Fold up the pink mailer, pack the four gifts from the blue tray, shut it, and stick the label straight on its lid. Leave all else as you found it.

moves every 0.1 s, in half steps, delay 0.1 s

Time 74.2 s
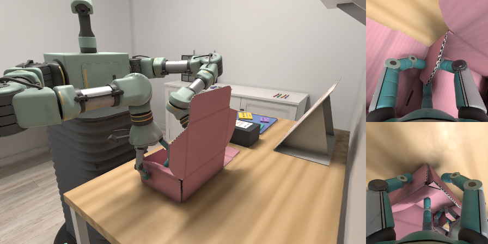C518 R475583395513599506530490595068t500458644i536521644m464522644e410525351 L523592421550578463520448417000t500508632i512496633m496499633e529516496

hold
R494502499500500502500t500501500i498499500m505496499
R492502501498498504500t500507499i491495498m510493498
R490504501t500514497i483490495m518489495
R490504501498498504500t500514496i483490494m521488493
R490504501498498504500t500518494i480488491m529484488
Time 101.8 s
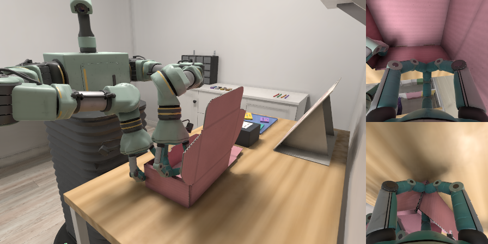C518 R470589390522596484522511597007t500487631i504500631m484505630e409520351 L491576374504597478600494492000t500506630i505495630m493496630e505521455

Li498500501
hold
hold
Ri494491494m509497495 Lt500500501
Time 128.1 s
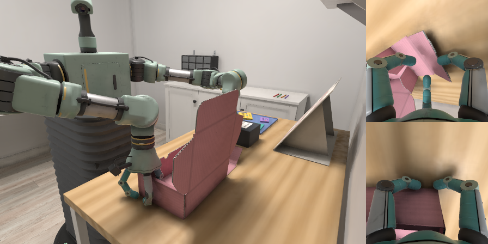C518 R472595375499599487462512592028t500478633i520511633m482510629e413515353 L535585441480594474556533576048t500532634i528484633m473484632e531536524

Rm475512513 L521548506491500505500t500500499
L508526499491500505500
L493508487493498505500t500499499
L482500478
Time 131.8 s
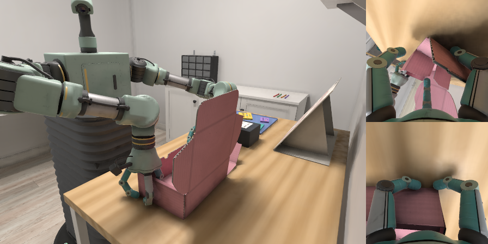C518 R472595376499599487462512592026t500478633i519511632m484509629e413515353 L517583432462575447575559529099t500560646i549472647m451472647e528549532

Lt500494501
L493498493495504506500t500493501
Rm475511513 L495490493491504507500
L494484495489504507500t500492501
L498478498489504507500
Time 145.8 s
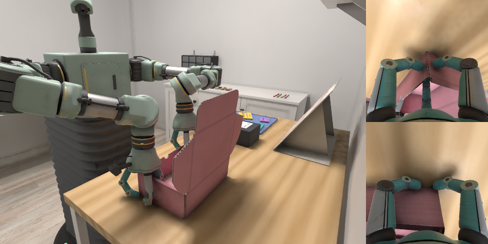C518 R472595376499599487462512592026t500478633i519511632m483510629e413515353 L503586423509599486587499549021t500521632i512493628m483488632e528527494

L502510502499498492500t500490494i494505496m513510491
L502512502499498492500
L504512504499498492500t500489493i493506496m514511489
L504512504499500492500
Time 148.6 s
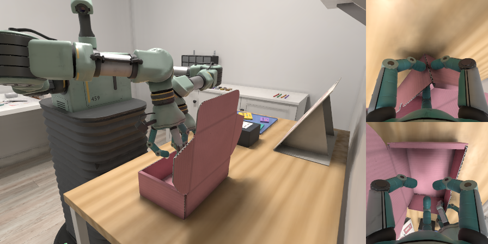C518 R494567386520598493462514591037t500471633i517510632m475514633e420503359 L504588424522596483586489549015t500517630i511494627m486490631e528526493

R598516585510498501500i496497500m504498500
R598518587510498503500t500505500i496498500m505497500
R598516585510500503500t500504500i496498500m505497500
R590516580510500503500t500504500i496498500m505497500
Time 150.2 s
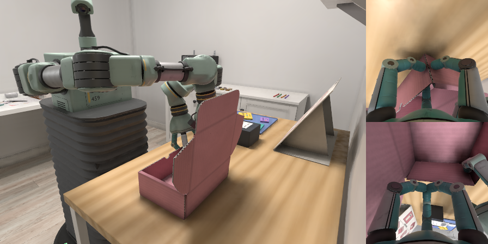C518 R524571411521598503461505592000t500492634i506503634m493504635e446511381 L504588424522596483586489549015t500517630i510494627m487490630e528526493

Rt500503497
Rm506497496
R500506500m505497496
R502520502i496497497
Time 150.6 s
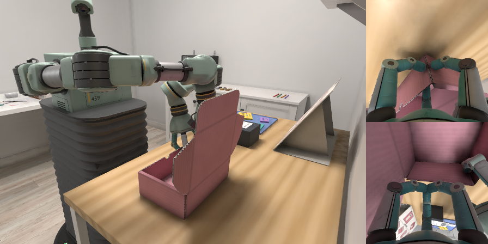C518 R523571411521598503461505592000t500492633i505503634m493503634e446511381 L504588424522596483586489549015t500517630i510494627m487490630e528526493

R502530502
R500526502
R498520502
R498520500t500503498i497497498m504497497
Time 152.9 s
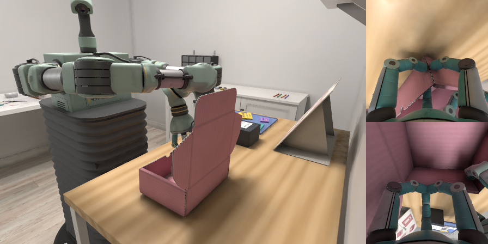C518 R524577411522598503461505592000t500492631i504503630m493501631e447514381 L504588425522596484586489549009t500516630i509496626m489494629e528526494

R498504500t500501500i497498499m505501498 L501502494t500501500i501500500m499500500
R500496502t500499501i499499501m503503500 Lt500503500i502499500m498499500
R500486502 L501502494t500504500i503498501m497498500
R498480502i499499500 Lt500505500i504497501m495497500
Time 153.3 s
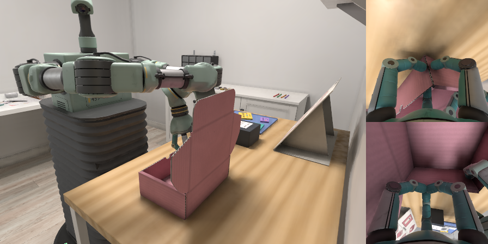C518 R524576411521598503461505592000t500491632i505503631m493503632e447514381 L504589424521596484586489549013t500518630i511496626m488494629e528526493

R496472502 L498498498t500511503i514491504m488493502
R496470502 Li514491505m489493503
R490470497m502500498 Li510493504m491494503
R464472474498500498500t500496500i504502500m497503500 L498492498
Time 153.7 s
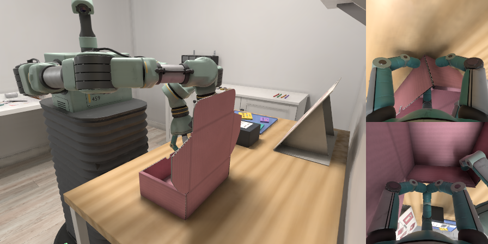C518 R524572411521598503461505592000t500491632i506503632m493504632e447511381 L504589424522596484586489549040t500529632i524487631m476487632e528527493

R437474449t500487501i513508501m488509501 L498490498t500501500i502499501
R417476431496502496500t500482502i518511501m483511501 L498486498i501499501
R411476428496502496500t500486501 L496486500
R411476428494500497500t500494500i508505500m492504500 L496486502
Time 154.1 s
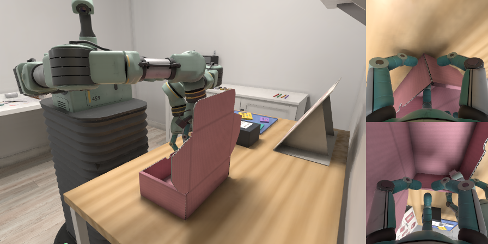C518 R514568402523597501462508592029t500476633i519511633m481512633e439508373 L504588423522596484586489549043t500530632i525485632m475486632e528526492

R411478430494500499500t500499499i503501500m498501500 L498484502
R409482432i500500499m500499500 L498468504
R404486436500500504500t500501500i499499500 L498452504
R400488435499500506500t500501500 L494442503
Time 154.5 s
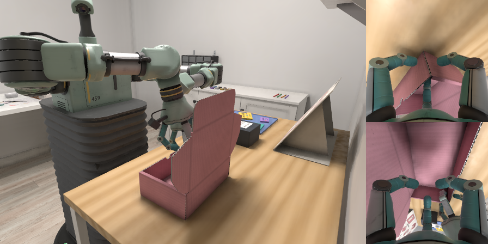C518 R498565389524597499462511592038t500473633i523513632m477514633e423505360 L504584423522596484586489549043t500530632i525485632m475486632e528524493

R400488435499500506500t500501500m501499499 L494440503
R400488435499500506500 L494440503
R406490440499500506500t500501500i499500500m501499500 L497442508500502500500t500495500i496502500m504502500
R420488453499500506500m501499500 L506452521502516500500t500496499i496503498m504502498
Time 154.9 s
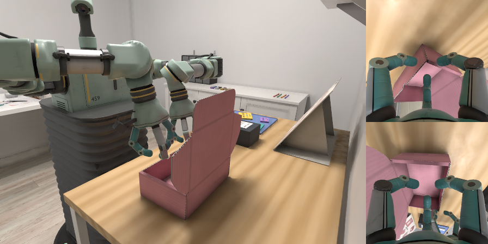C518 R481563377521598498462510592036t500474633i523513633m477513632e406503352 L503574424522596483586489549043t500530632i525485633m475486632e528517493

R437490471 L514464538506528503500t500489495i487508492m513508492
R448492482500500504500 L521472546506538505500t500498499i497502498m504502498
R451492485500500504500 L523474549506540505500t500493497i490505495m510506495
R449492485 L523476549506540505500t500504503i505497505m495497505
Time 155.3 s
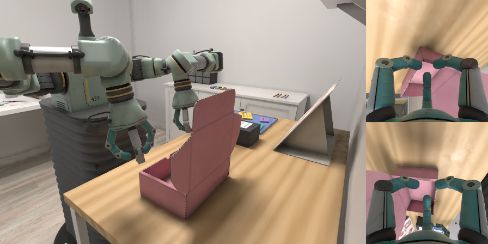C518 R468562371519598498461509592035t500475633i522513633m478513633e391503347 L506567431516597482595490531024t500522630i517490628m484491628e530512503

R449492485502500504500 L523476549508540503500
R448492482 L521474548508540503500
R450492483 L521474548508540503500
R450492483500500502500 L523474547506540505500
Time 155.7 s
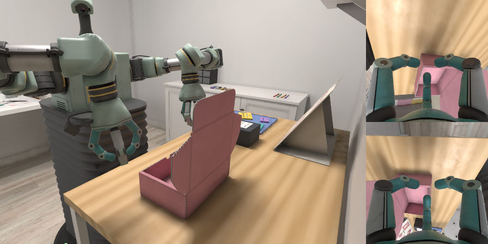C518 R460561368517598499461508592035t500475633i522513633m478513633e384503346 L510563438511598483599491509033t500525632i521488632m479488632e531510511

R455492485 L522478542506538505500
R469494491 L513484530504526502500
R484496496500500502500
hold
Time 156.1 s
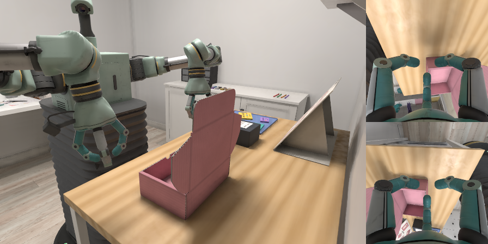C518 R453560365516599499461507592035t500475633i522513633m478513633e376503346 L513560445506599484599493488034t500525632i521488633m479488633e531507521

L500498502
hold
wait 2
R500496504 L500498504
R500496504 L499498506
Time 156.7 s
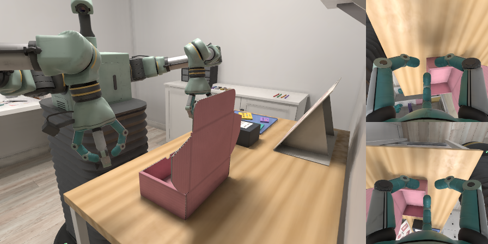C518 R453560365516599499461507592035t500475633i522513633m478513633e376503346 L513560445506599485599493488034t500525632i521488633m479488633e531507521

hold
hold
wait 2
Lt500505505i505497505m495497505
Lt500517511i519489513m480489513
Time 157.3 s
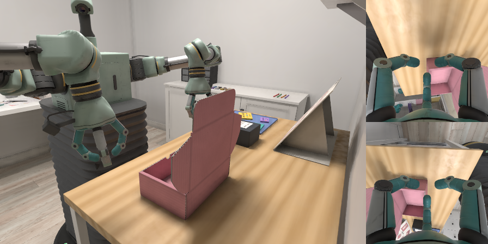C518 R453560365516599499461507592035t500475633i522513633m478513633e376503346 L513560445506599485599493488034t500526633i521488633m479488633e531507521

Lt500538515i537479515m463478515
Lt500548509i543476508m457475508
Lt500538502i531482501
Lt500521498i516490498m484491498
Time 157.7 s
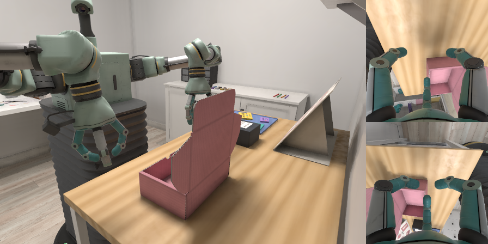C518 R453560365516599499461507592035t500475633i522513633m478513633e376503346 L513560445506599485599493488109t500561649i555469649m445468649e531507521

hold
hold
hold
B498508497
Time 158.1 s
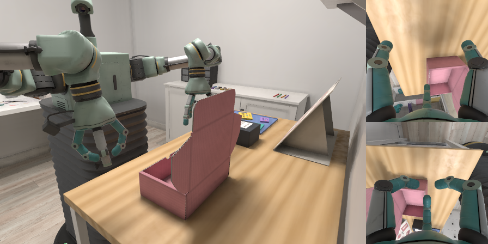C518 R453560365516599499461507592035t500475633i522513633m478513633e376503346 L513560445506599485599493488142t500582646i571459647m429459647e531507521

B496522492
B493538486
B492549482
B491554481
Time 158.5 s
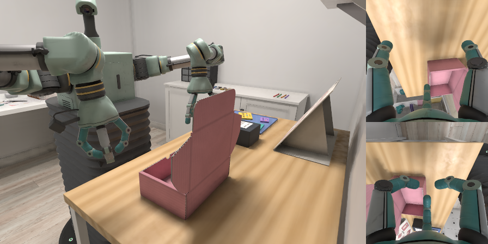C518 R455560375516599499464507593035t500475633i522513633m478513633e379502359 L518560453505599485599492485142t500582646i571459647m429459647e538507530

B491550482
B493539486
B496522491
R491502491
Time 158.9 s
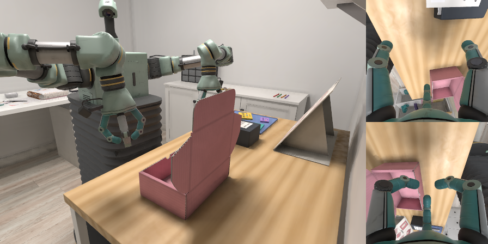C518 R460559389515599497468508594035t500475633i522513633m478513633e381503372 L525560464504599484598493481142t500582646i571459647m429459647e547507537

hold
hold
hold
hold
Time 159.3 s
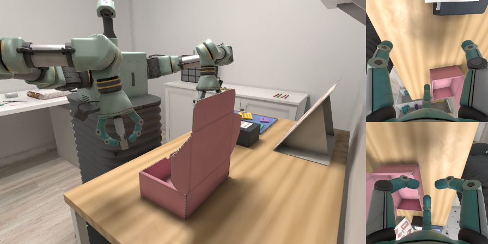C518 R458560387516599498469507595035t500475633i522513633m478513633e380503374 L524560462505599485598492481142t500582646i571459647m429459647e548507537

hold
hold
hold
hold
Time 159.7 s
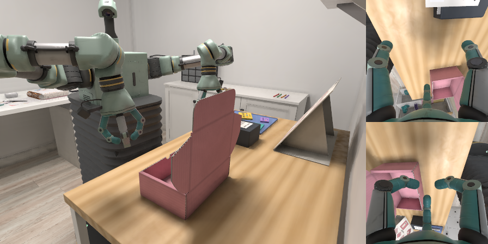C518 R459560388516599498468507595035t500475633i522513633m478513633e381503374 L525560463504599484598493481142t500582646i571459647m429459647e548507537

hold
hold
hold
L524504541500482502500t500491500i493504500m507504500
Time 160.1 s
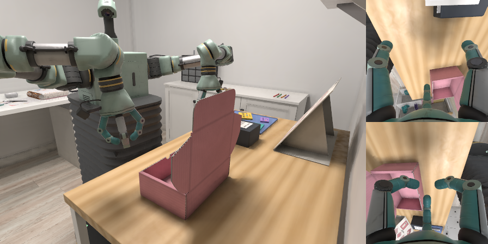C518 R459560388516599498468507595035t500475633i522513633m478513633e381503374 L525560463504599484598493481142t500582646i571459647m429459647e548507537

L550510578502466504500t500487500i490506500m510506500
L569514608504452504500t500488500m509505499
L573514614504450504500t500492500i492505499m508505499
L573516614504450504500t500494500i492505500m508505500
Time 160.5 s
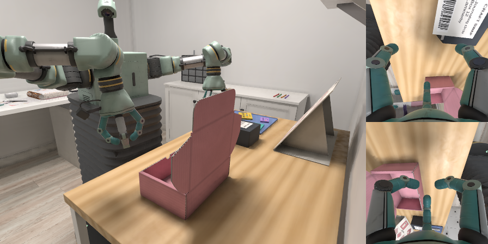C518 R459560388516599498468507595035t500475633i522513633m478513633e381503374 L535562478506599487600495505122t500568647i560465647m441466647e548511554

L573516612504450504500t500495500i497502500m504502500
L571516610504450504500t500495500i497502500m504502500
L571514610504450504500t500502500i495503500m506503500
L571514610504450504500t500489501i478513499m522513499
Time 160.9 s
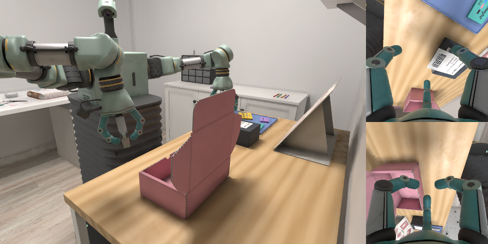C518 R459560388516599498468507595035t500475633i522513633m478513633e381503374 L548566498506599490594498535109t500563647i554469647m447469647e544515574

L573514612504450504500t500498500i499501500m501500500
L573514610504450504500t500486499i487508499m512507499
L571514610504450504500t500504499i510494500m489494500
L571514610504450504500
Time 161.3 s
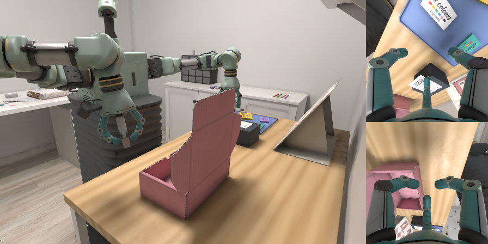C518 R459560388516599498468507595035t500475633i522513633m478513633e381503374 L559568516505600493581500559086t500554647i543475647m457475647e538518586

L571514610504450504500
L571514610504450504500
L571514610504450504500
L571514610506450505500
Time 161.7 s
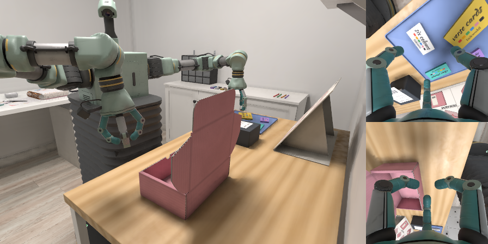C518 R459560388516599498468507595035t500475633i522513633m478513633e381503374 L573572538503600496556502583106t500561647i552470647m447470647e531521598

L571514610506450505500
L571514610506450505500
L566514603504452502500
L545508573502466500500
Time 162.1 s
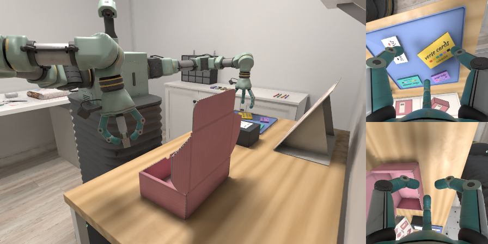C518 R459560388516599498468507595035t500475633i522513633m478513633e381503374 L586575558500600499528501596106t500561647i553470647m447470647e529522600

L521502534
hold
hold
hold
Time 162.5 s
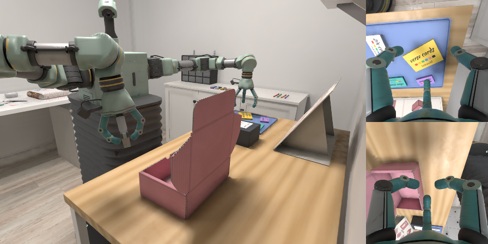C518 R459560388516599498468507595035t500475633i522513633m478513633e381503374 L589576563500600500521500598106t500561647i553470647m447470647e529522600

L498496500
hold
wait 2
R496498500 L496496498
R496498498 L496496496
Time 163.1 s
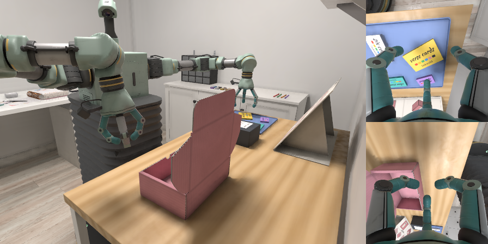C518 R459560388516599498468507595035t500475633i522513633m478513633e381503374 L589576563500600500521500598106t500561647i553470647m447470647e529522600

hold
hold
L496496500
hold
hold
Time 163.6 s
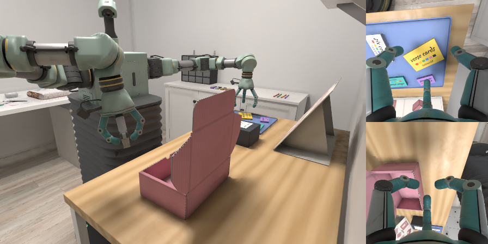C518 R459560388516599498468507595035t500475633i522513633m478513633e381503374 L589576562500600500521500598106t500561647i553470647m447470647e529522600

L501518494t500498500i499501500m502501500
L505540486
L510558483502500500500
L510560483
Re506500501 L505556488e514502481
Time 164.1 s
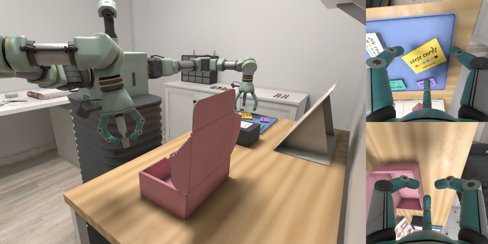C518 R459560388516599498468507595035t500475633i522513633m478513633e381503374 L590581560500600500521500598103t500559647i552470647m449471647e531523599

L501546494500500500500t500497500i497501500m503502500
L498526500t500489500i491505500m510506500
L498510504i491505500m510506500
Lt500492500i491506500m510506500
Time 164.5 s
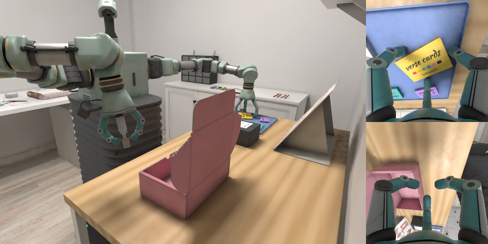C518 R459560388516599498468507595035t500475633i522513633m478513633e381503374 L591591559500600500521500598091t500553647i547473647m454474647e532524597

L497498506t500506500i500500499m501500500
Lt500501500i494503499m507504499
Lt500494499i487507498m514508498
L498488500t500488499i482510497m518510497
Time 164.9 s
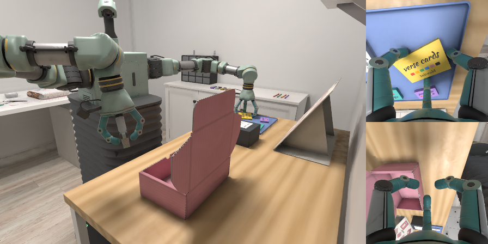C518 R459560388516599498468507595035t500475633i522513633m478513633e381503374 L591591559500600500521500598088t500554647i545475647m456475647e532524597

L498472500
L498442500i483507498
L498420500
L496432500
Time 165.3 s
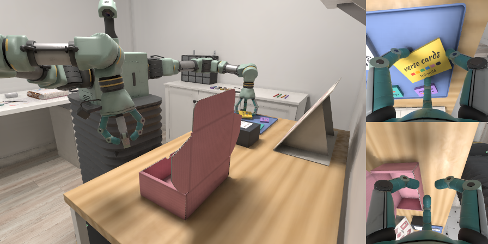C518 R459560388516599498468507595035t500475633i522513633m478513633e381503374 L591585560500600500521500598083t500550646i543477646m458477646e532523597

hold
L496488500
hold
hold
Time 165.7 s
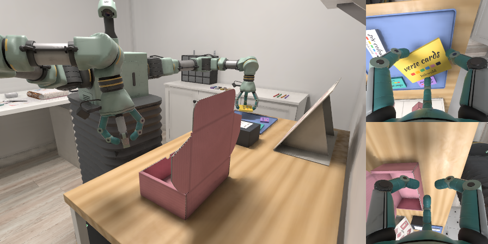C518 R459560388516599498468507595035t500475633i522513633m478513633e381503374 L591579559500600500521500598083t500550646i543477646m458477646e532522597

L480480464500504500500
L459464427500508500500
L442452397500512500500
L439450395500512500500
